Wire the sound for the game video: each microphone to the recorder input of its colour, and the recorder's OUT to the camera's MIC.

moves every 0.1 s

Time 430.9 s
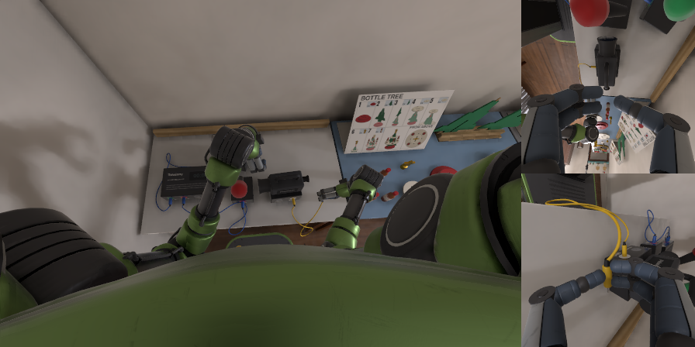C568 R561728311428568489433427490005t500488627i512511630m488510630e544656245 L496658325530595502494500600014t500516630i512485631m488485631e443657249

R499500499
hold
hold
hold
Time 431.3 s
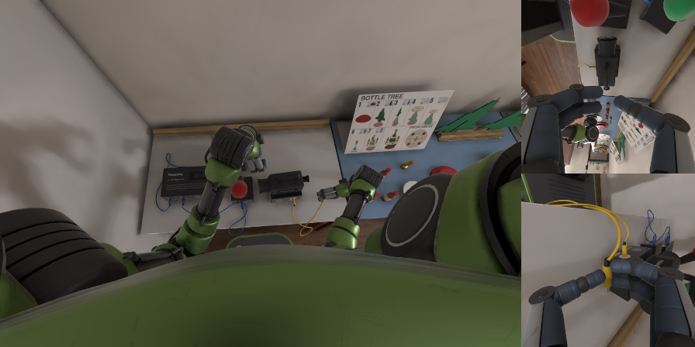C568 R561728311428568489433427490005t500488627i512511630m488510630e544656245 L496658325530595502494500600014t500516630i512485631m488485631e443657249

B499502500
R500499498 B497511500
B493525500
B489539500
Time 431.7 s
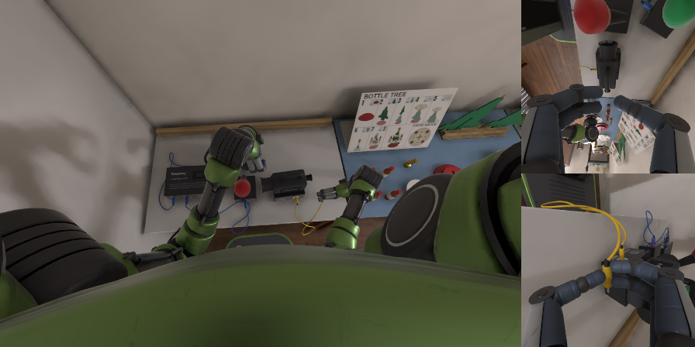C568 R559729310427568489433426490005t500488627i512511630m488510630e540656244 L494658325529596502494500600014t500516630i512485631m488485631e439657247

B487549500
R494497497 B486553500
B486551499
B488542499
